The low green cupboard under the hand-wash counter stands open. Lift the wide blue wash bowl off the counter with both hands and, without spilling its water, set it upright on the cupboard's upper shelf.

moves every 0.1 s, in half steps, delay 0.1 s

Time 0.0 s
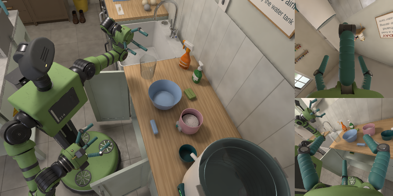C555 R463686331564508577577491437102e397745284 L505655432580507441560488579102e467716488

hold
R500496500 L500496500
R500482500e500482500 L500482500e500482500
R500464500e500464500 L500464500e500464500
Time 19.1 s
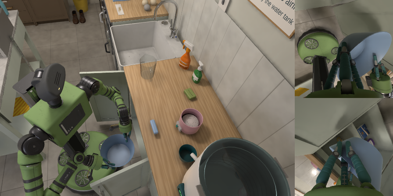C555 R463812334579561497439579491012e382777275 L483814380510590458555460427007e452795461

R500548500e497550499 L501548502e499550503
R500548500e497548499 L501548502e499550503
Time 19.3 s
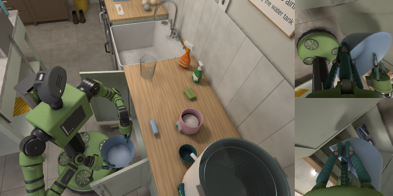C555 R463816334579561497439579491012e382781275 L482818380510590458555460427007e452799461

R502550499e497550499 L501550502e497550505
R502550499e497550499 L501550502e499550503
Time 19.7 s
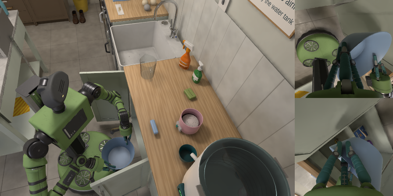C555 R463825334579561497439579491012e382790275 L482827380510590458555460427007e452808461

R499550498e496550499 L501550502e497550503
R499550498e496550499 L501550502e499550503
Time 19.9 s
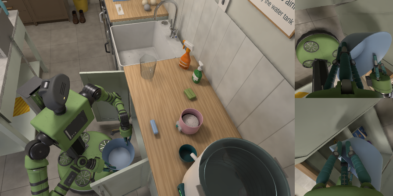C555 R463829334579561497439579491012e382794275 L482831380510590458555460427007e452812461

R500552500e497550499 L501552502e497550505
R502550499e497550499 L501550502e499550504
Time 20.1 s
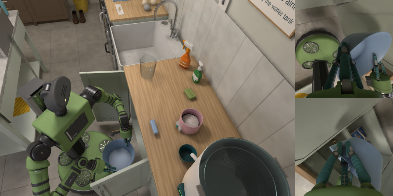C555 R463833334579561497439579491012e382798275 L482835380510590458555460427007e452816461

R502550499e497550499 L501550502e497550503
R502548499e497550499 L501548502e499550503
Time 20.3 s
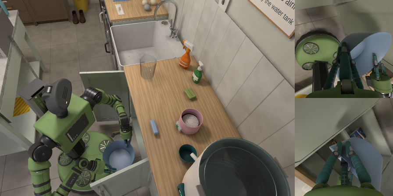C555 R463838334579561497439579491012e382803275 L482840380510590458555460427007e452821461

R502550499e497550499 L501550502e497550503
R500550500e497550499 L501550502e497550503
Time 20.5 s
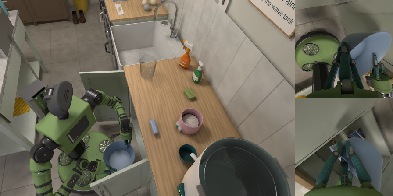C555 R463842334579561497439579491012e382807275 L482844380510590458555460427007e452825461

R500548500e497550499 L501548502e499550503
R500544500e499548498 L501544502e501550502
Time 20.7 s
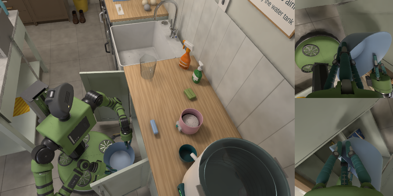C555 R463846334579561497439579491012e382811275 L482848380510590458555460427007e452829461

R502536499e501546496 L501536502e504548499
R502528499e499536496 L501528502e504538499
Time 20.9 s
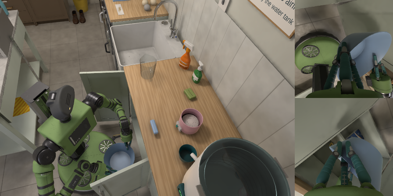C555 R463850334579561497439579491012e383815275 L482852380510590458555460427007e452834461

R501518497e497524499 L501520502e503526501
R501510497e497512499
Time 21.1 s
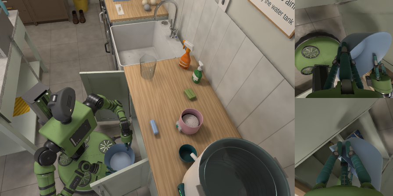C555 R463852334579561497439579491012e383818275 L482854380510590458555460427007e453836460

Re497504499
R502502499
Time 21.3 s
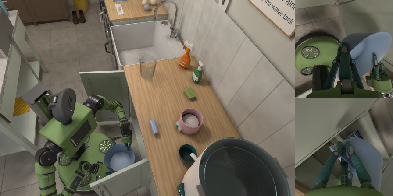C555 R463853334579561497439578491012e383819275 L482855380510590458555460427007e453837460

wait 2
R506502504501502497500 L506502506498500501500
R509502510 L512502511
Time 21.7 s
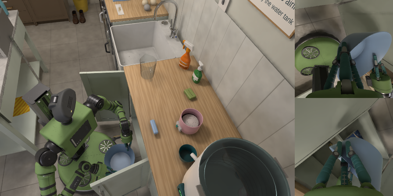C555 R463853334579561497439579491012e383819275 L482855380510590458555460427007e453837460

R520502523501504497500 L527502523498502501500
R532502534502506499500 L539502534499504503500
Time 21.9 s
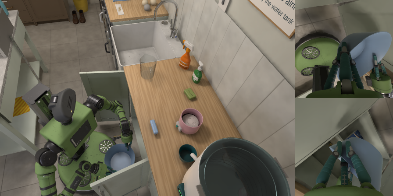C555 R464853335579561497439579492012e385820276 L484855381510590458555459427007e453836462

R546502550502508499500 L556502549499506503500
R559502563502508499500 L570502559499508503500e509468541
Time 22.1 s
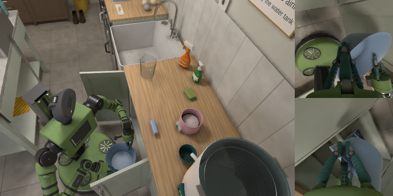C555 R466853338579561495439579493012e390823280 L487855383510590458554460426007e454834465

R571502573503510497500 L584502569498508501500e511464540
R577502580503512497500 L594504574498510501500e516464537
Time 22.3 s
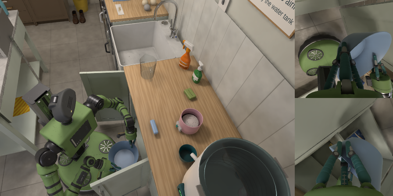C555 R471854343579562493438578494012e398827287 L493856388508590458552460425007e455831468

R581502580503512497500 L600504572498512501500e527464529
R582502576501514497500 L602502567500512500500e535466516
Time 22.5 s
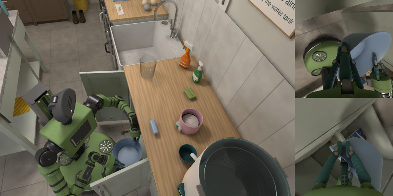C555 R478854350578561491438578496012e406830295 L501856394506590457550460423007e457828471

R581500568503516497500 L604500558500514500500e545468502
R581500561503516497500 L606500551500514500500e552472491
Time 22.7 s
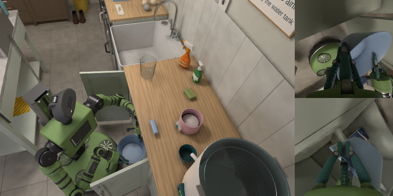C555 R485854357578561487438578499012e412831304 L510856400505590457546460421007e461825472

R584500556501516497500 L609500542498516501500e561472480
R588500551501516497500 L611500537498514501500e565472468
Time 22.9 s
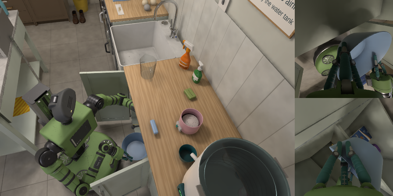C555 R492854362577561484438579502012e418831312 L519856404503590457542460419007e466823470

R592498541501512497500 L610498533498510501500e565472462
R593498532 L604498529e561474456
